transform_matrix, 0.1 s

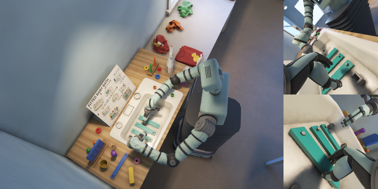R 509 154 15, 15 -6 -99, 25 97 -2, 31, tips 12 16 105, 17 59 106, 3 60 105. L 476 331 91, 0 0 -100, 26 97 0, 50, tips 12 -8 105, 18 -71 106, 4 -71 105. Base. Camera 275 700 1597, 18 -44 -88, -97 -25 -8
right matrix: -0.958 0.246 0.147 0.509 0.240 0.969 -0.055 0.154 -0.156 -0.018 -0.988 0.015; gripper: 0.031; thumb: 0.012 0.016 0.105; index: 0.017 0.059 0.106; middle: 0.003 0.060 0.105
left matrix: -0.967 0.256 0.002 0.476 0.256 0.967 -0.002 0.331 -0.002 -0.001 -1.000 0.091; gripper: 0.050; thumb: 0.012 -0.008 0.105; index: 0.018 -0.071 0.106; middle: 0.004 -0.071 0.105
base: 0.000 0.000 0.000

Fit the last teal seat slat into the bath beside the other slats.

right matrix: -0.958 0.246 0.147 0.510 0.241 0.969 -0.055 0.155 -0.156 -0.017 -0.988 0.010; gripper: 0.016; thumb: 0.014 0.033 0.101; index: 0.017 0.048 0.102; middle: 0.003 0.053 0.103
left matrix: -0.967 0.256 0.002 0.476 0.256 0.967 -0.002 0.331 -0.003 -0.002 -1.000 0.091; thumb: 0.013 -0.007 0.105
